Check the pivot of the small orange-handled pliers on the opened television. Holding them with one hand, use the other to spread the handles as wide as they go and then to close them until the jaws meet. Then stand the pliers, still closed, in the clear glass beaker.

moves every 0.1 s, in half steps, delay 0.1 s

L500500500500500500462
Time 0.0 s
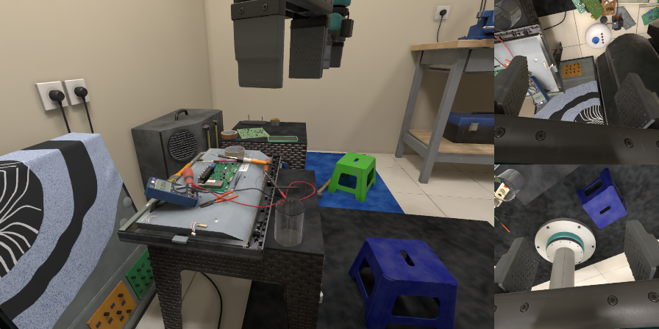C524 R555507419500600500554500584094 L515505317500600500445500416094

L498504506500498500500
L496512516502494501500
L494522530503488499500
L490534546504482500500
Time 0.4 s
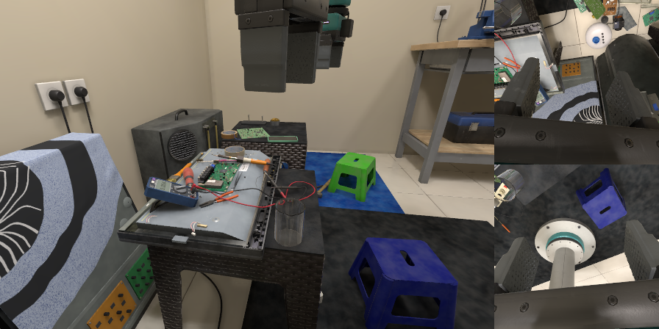C524 R555507419500600500554500584094 L514507319500600501448501415068

L486546561504476500500
L482552571506472500500
L481558579508470501500
L482560577508470501500
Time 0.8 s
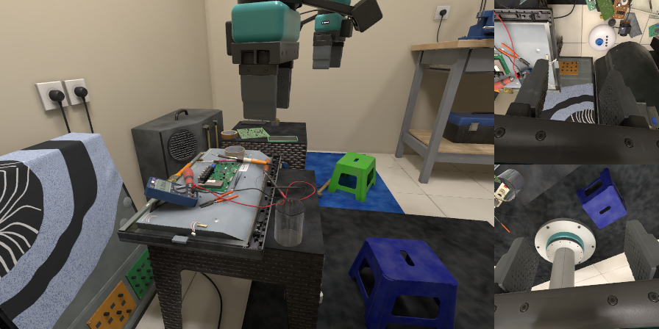C524 R555507418500600500554500584094 L511517333500600505465505406056

L481560579508468501500
L480560581508468501500
L481558579508468501500
L481560579508468501500
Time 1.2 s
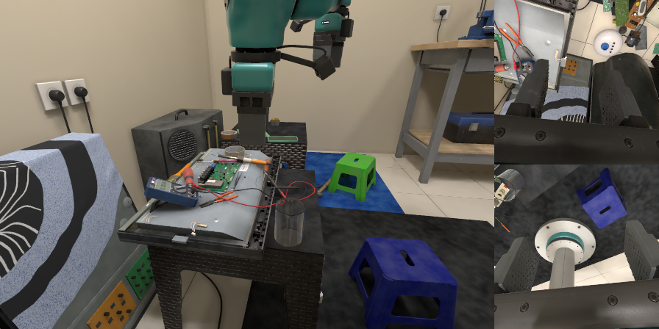C524 R555507418500600500554500584094 L507530350498599510488510401056

L484560578508468501500
L484560578508468501500
L484560578510468502500
L484560578510468502500
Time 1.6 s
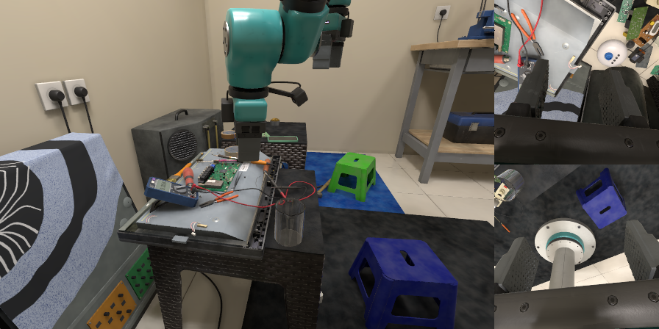C524 R555507419500600500554500584094 L503544367495599515513515402056

L483560575510468502500
L485560574511468504500
L487558570513468505500
L487560568515470506500
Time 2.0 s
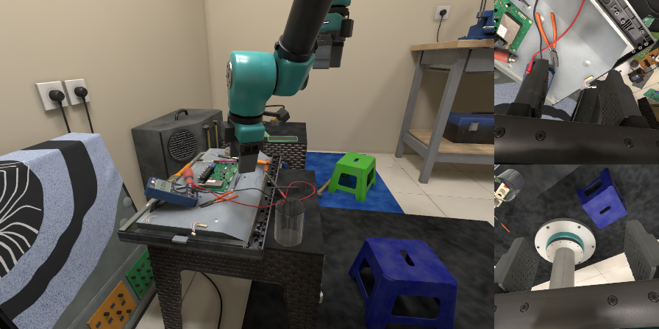C524 R555507418500600500554500584094 L500557384489597520536523409056

L489556560516472504500
L492548551516476504500
L493536538513484505500
L495526524509490504500
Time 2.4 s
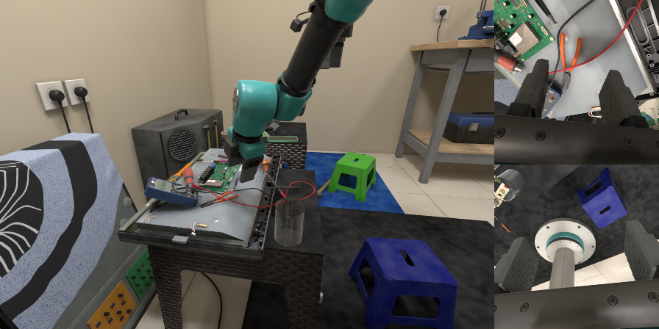C524 R555507418500600500554500584094 L498568396482594527552533421056

L495514513506494502500
L498504506
hold
hold
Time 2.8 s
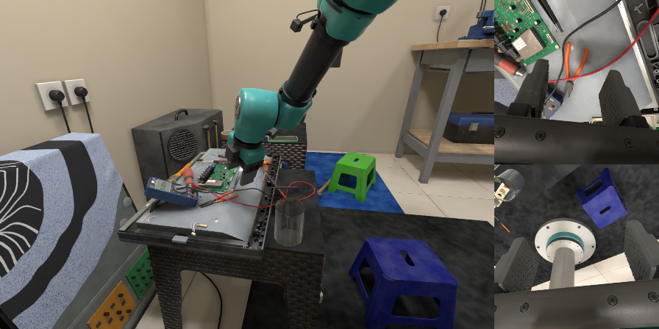C524 R555507418500600500554500584094 L498571398479593530554536424056

L500502500502500501460
L497508501501500503460
L492516503503500503460
L489526506507500505464
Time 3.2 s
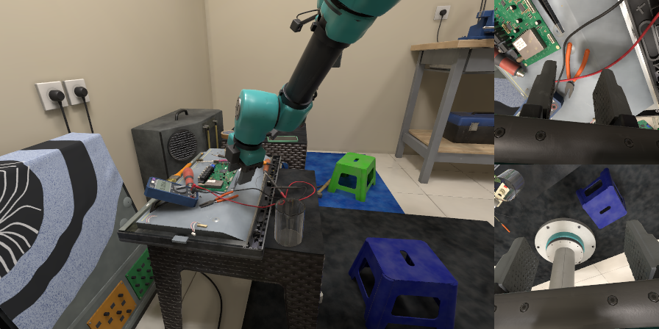C524 R555507419500600500554500584094 L497572399478593531554538424037

L486532507509502506500
L484534507510502506500
L486534507510500506500
L489532506507500505500
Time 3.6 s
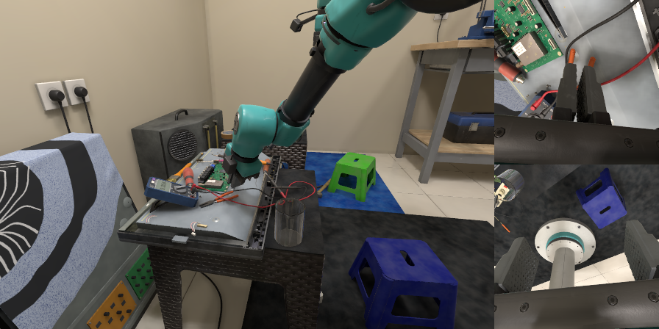C524 R555507418500600500554500584094 L494579400475590537551545427002

L491528505505502504500
L497520503
L500514500
L500506500
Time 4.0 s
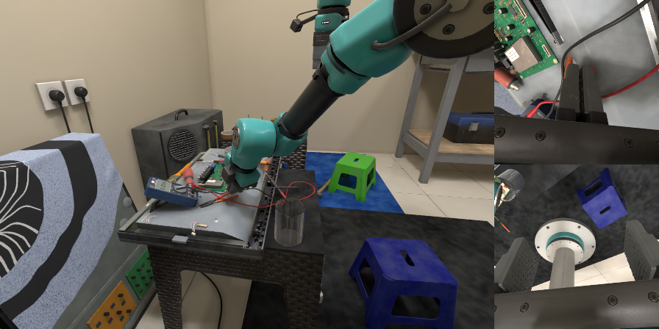C524 R555507418500600500554500584094 L493584401473588540550548428002

hold
hold
hold
L500502500
L500506500
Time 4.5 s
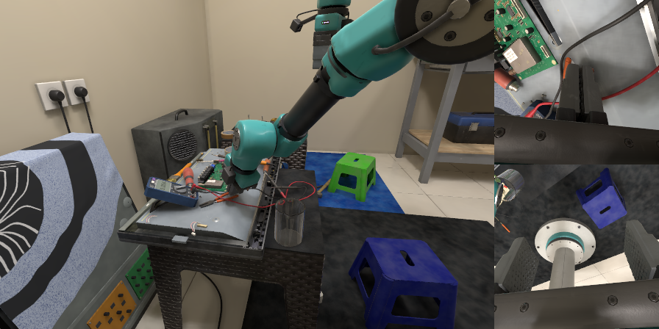C524 R555507419500600500554500584094 L493585401473588540550548428002

L500508500
L500506500
L500506500
L500506500
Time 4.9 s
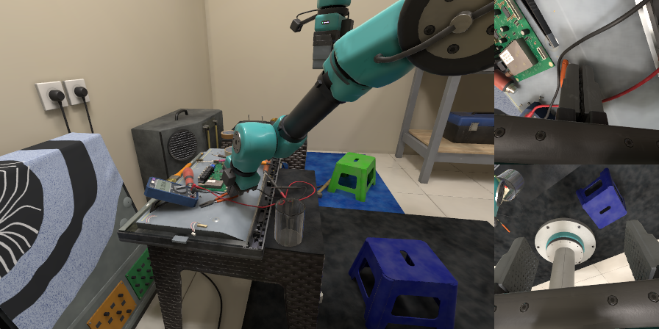C524 R555507418500600500554500584094 L493586401473588540550548428002

L500500500
hold
hold
hold
hold
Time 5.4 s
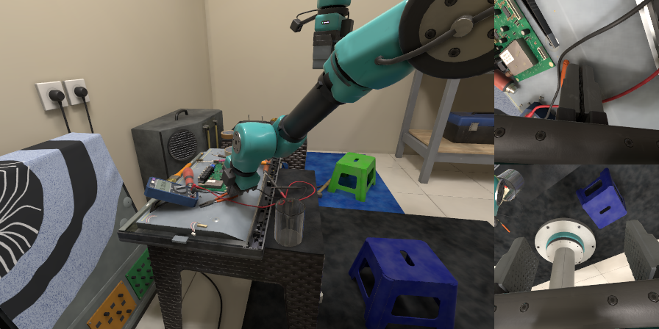C524 R555507419500600500554500584094 L493586401473588539550548428002

hold
L503500499
L504502500498504499500
L513502501498510499500
L523502503496518499500
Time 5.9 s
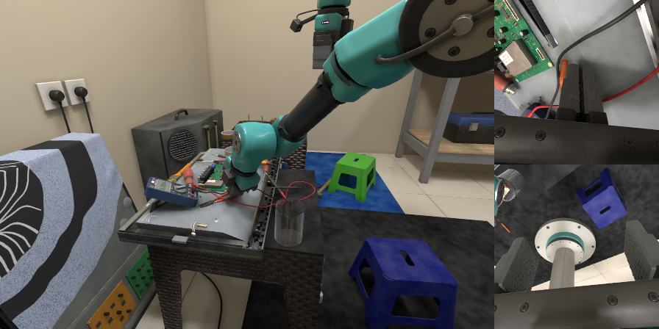C524 R555507418500600500554500584094 L494586401474588539548547426001

L528502500496522499500
L529500503497522497500
L521496502499516497500
L514494502498510499500
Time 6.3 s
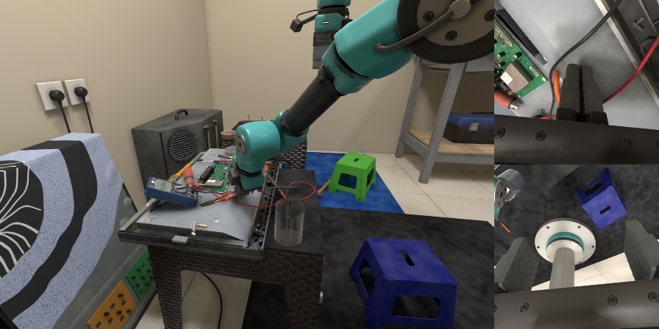C524 R555507419500600500554500584094 L499586401481589541537545419002

L510492497496504499500
L512492496494502498500
L513494494494500498500
L516496493493500497515
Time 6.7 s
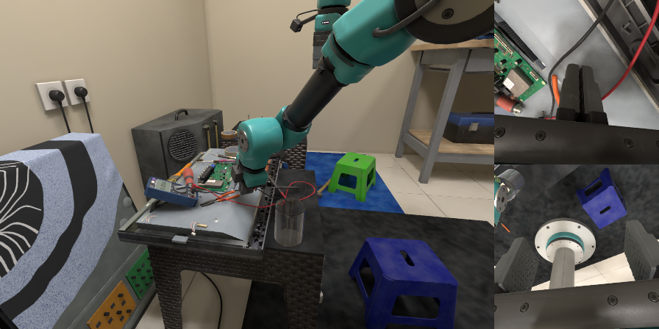C524 R555507419500600500554500584094 L502585401483591539535542416002

L516500493493500497500
L513500494494500498500
L506500496497500497500
hold
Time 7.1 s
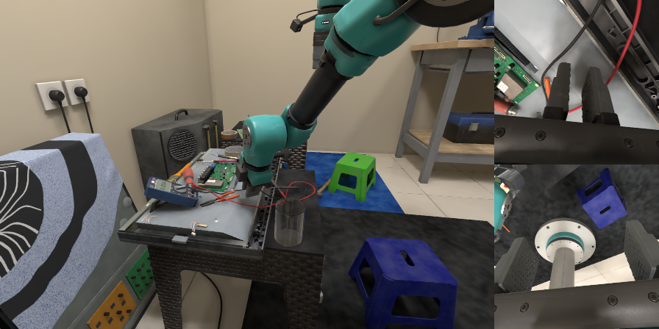C524 R555507418500600500554500584094 L505585399485593535536538415017

hold
hold
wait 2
L493496501501496503489
L486492503505492504500
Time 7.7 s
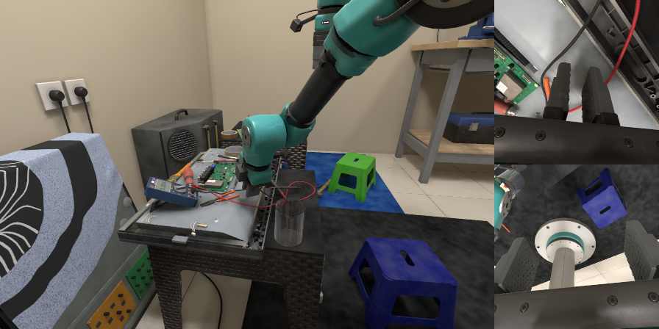C524 R555507418500600500554500584094 L505585400486593535536538415017

L474492507509486504500
L463496507511482504500
L461504506512482507500
L465508507512484507500
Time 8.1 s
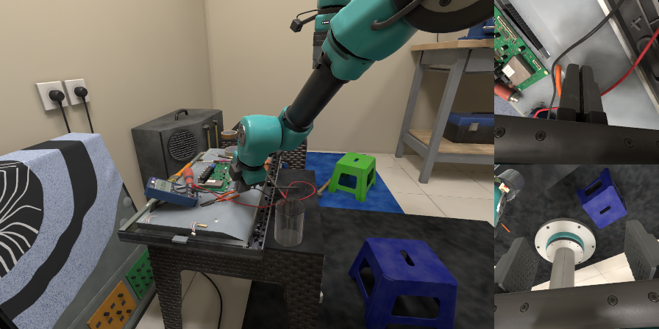C524 R555507418500600500554500584094 L498583401478590539544544422001

L476510505509488506500
L486508503
L493506501502498501500
hold
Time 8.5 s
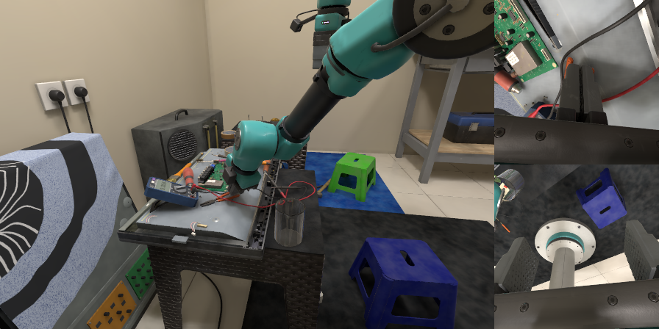C524 R555507419500600500554500584094 L494585402473587541548550427001

hold
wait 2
L500502500
L500506500
L500506500
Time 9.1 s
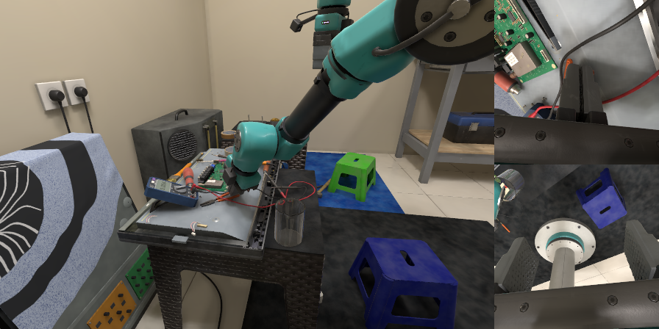C524 R555507418500600500554500584094 L494585402473587542548550428001

L502506501
L502506501
L500500500
hold
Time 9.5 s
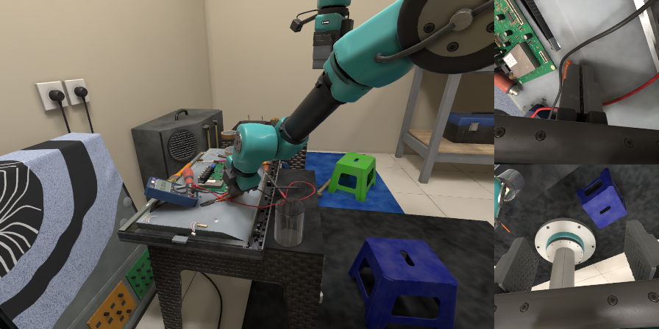C524 R555507418500600500554500584094 L494586402472587542548550428001

hold
hold
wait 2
L502502501
L504502500500502500500
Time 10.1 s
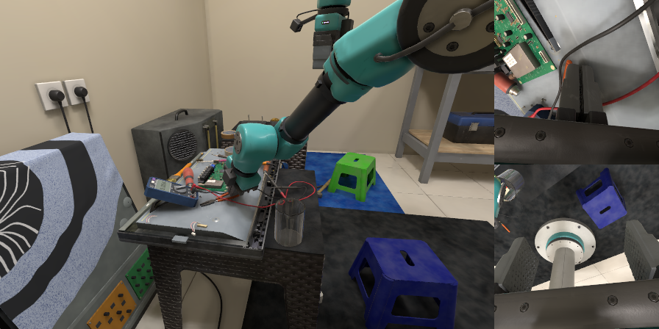C524 R555507419500600500554500584094 L494586402473587542548550428001

L511502500500508500500
L517502500498514499500
L523504501496518499500
L526504500496518499500
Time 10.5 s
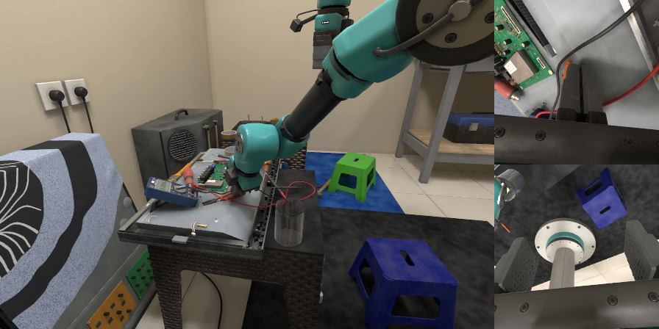C524 R555507418500600500554500584094 L496586402476587543542549424001

L522504498497516497500
L518502499497514497500
L513502501
hold
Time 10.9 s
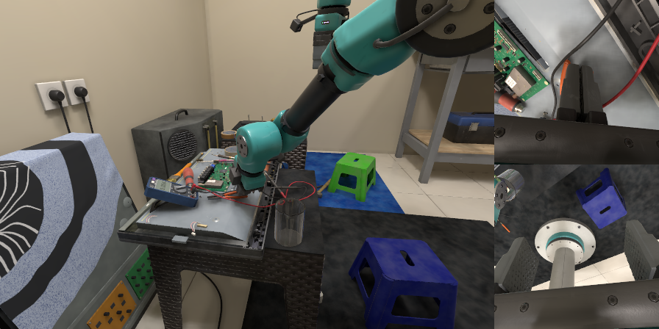C524 R555507418500600500554500584094 L500586402482588543534547419001

hold
hold
hold
L500498500
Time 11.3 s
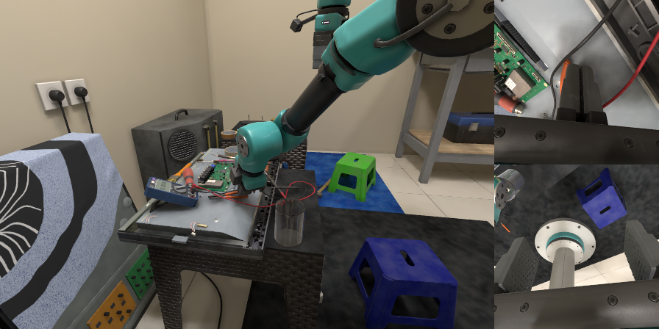C524 R555507419500600500554500584094 L500586402482588543534547419001

L503494499
L505490498498500499500
L509492495494500498500
L511494494493500497500
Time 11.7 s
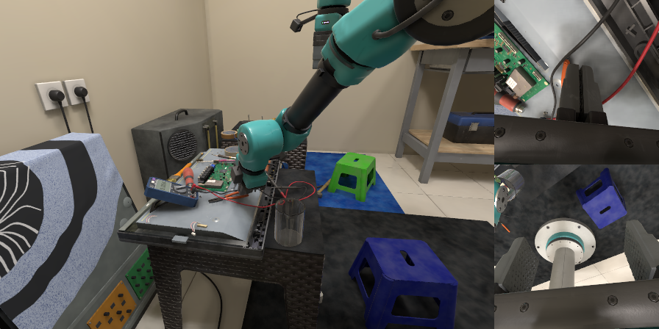C524 R555507419500600500554500584094 L501585402482589542535546418001

L516498492491500496516
L517502490489500496500
L512500492491500496500
L506500496
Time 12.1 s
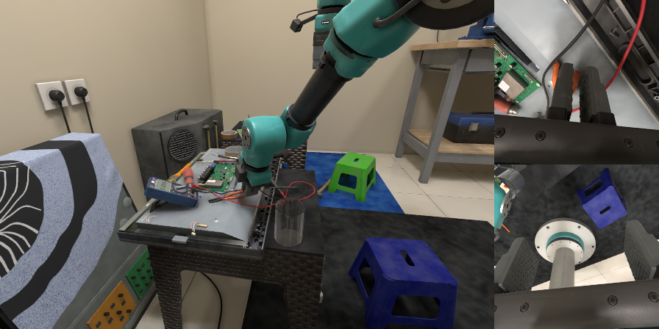C524 R555507419500600500554500584094 L505585400485592536536539415016

hold
hold
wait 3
L499504502
L500508504
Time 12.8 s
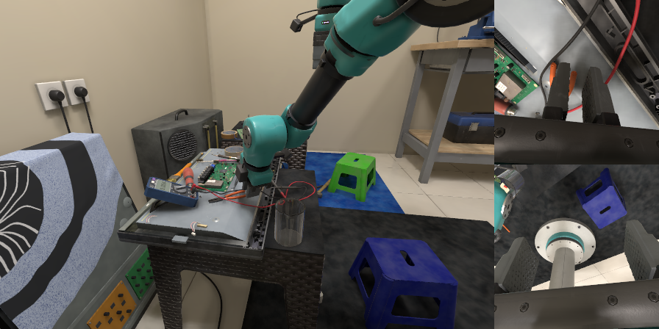C524 R555507418500600500554500584094 L505585399485593535536538415017

L500512506
L497516507
L498514506
L500510504
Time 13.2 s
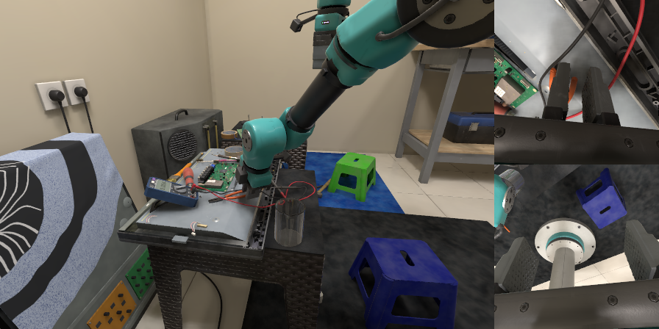C524 R555507418500600500554500584094 L505587401485593535536538415017

hold
hold
hold
L500500500500500500483
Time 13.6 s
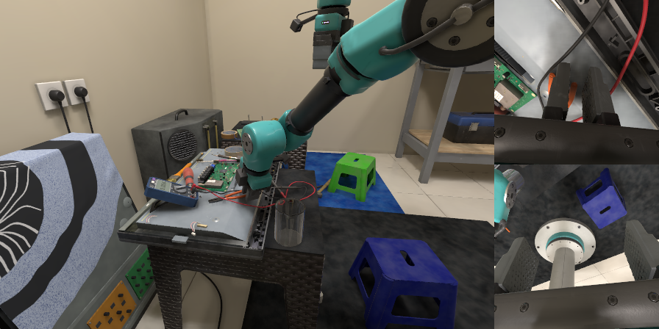C524 R555507418500600500554500584094 L505589401485593535536538415017

hold
hold
hold
hold
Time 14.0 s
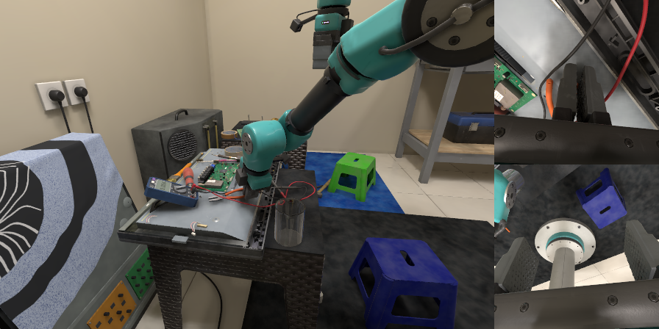C524 R555507419500600500554500584094 L505589401485593535536538415006

hold
L498498499502500494500
L501494498504500491500
L508492501504500489500
L517492507505500487500
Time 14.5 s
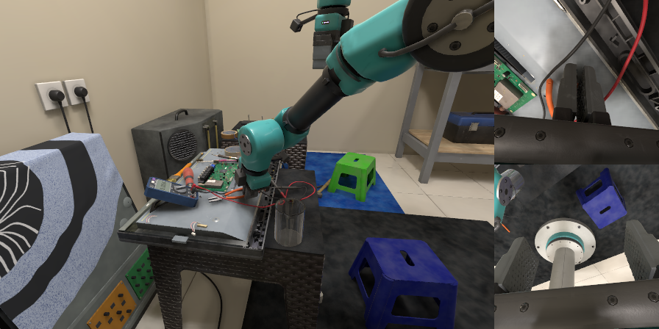C524 R555507418500600500554500584094 L505588401488593536537538415005

L526492510504502489500
L532492513503502493500
L535492514502500494500
L539492516502500494500
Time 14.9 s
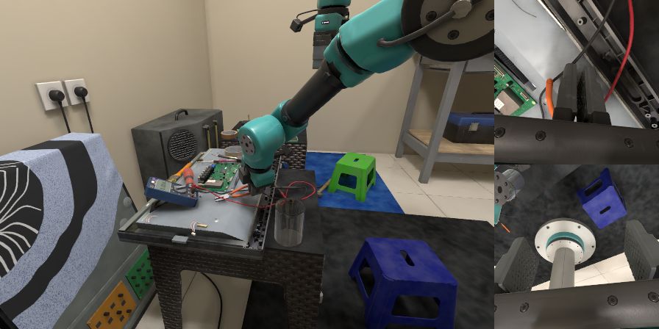C524 R555507418500600500554500584094 L510586403496592539540537416005

L538482518
L535478514
L526476510
L517480507
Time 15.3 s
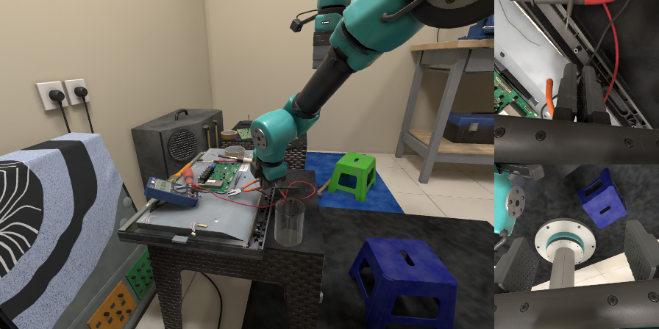C524 R555507418500600500554500584094 L518583406498592540541537417005

L509486504
hold
hold
hold
